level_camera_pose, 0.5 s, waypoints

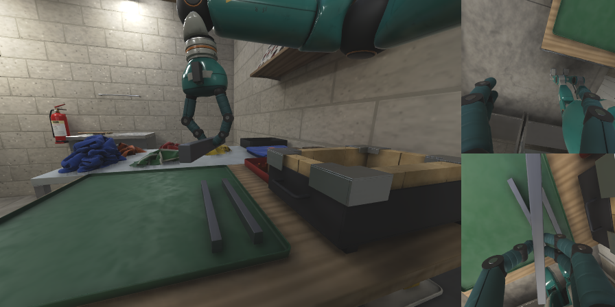R -43 34 323, 7 100 -1, 99 -7 -14, 10, tips 0 -13 145, 12 14 147, -12 14 146. L -414 -94 -74, 0 100 0, 90 0 44, 126, tips 0 75 145, 12 -74 147, -12 -74 147. Base. Head -26 12. Camera 210, 0 20 98, 100 0 0
R489508331507600499599493486010t500500500i500500500m500500500 L397477232500600500590500544126t500500500i500500500m500500500 B500500500 E500500

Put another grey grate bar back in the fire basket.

R530500334515598487572480434000t500532480i500472486m500474487 L397477231
